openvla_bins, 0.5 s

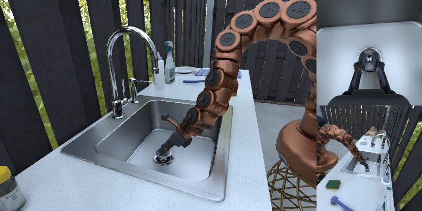R 23 181 735, -56 60 57, 42 -39 82, 19. Camera 1261, -5 -91 -41

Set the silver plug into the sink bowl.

128 133 130 128 128 128 3
